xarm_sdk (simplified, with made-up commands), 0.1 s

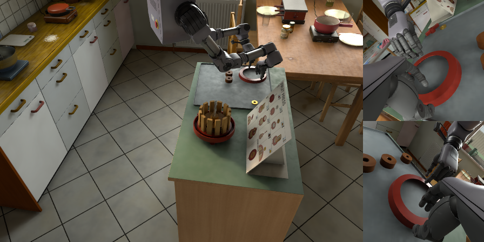R 555 -80 861, 3 7 -100, 12 99 7, 37, tips 15 21 124, 23 73 125, 5 73 126, -13 74 122, -34 74 109. L 561 85 846, 0 -10 -99, -17 98 -10, 22, tips 15 -20 124, 23 -72 126, 5 -43 74, -11 -40 66, -27 -38 60. Base. Camera -424 -1421 1929, 23 70 -67, 94 -33 -3
right.set_servo_cartesian([554.8, -79.9, 860.6, 175.7, 1.2, 172.7])
right.set_gripper_position(324)
right.move_thumb(14.8, 21.2, 124.1)
right.move_index(22.8, 72.8, 125.2)
right.move_middle(5.0, 72.8, 125.6)
right.move_ring(-13.1, 73.5, 121.8)
right.move_little(-33.7, 74.1, 109.4)
left.set_servo_cartesian([561.4, 85.4, 845.9, -174.2, -0.8, -170.2])
left.set_gripper_position(198)
left.move_thumb(14.7, -20.3, 123.8)
left.move_index(22.7, -71.7, 125.7)
left.move_middle(5.0, -43.5, 74.2)
left.move_ring(-11.3, -40.0, 66.0)
left.move_little(-27.1, -37.8, 59.6)
base.move(0.0, 0.0, 0.0)

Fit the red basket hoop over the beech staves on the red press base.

right.set_servo_cartesian([555.0, -74.4, 845.6, 175.3, 1.7, 173.9])
right.set_gripper_position(323)
right.move_thumb(14.9, 21.2, 124.1)
right.move_index(22.5, 72.4, 125.5)
right.move_middle(5.0, 72.3, 125.0)
right.move_ring(-13.4, 73.4, 121.8)
right.move_little(-33.2, 73.4, 109.5)
left.set_servo_cartesian([561.5, 85.3, 846.1, -174.1, -0.8, -170.1])
left.set_gripper_position(202)
left.move_thumb(14.6, -20.3, 123.8)
left.move_index(23.0, -71.8, 125.7)
left.move_middle(5.0, -43.5, 74.3)
left.move_ring(-11.5, -39.9, 65.5)
left.move_little(-27.2, -37.8, 59.1)
base.move(0.0, -0.1, 0.0)
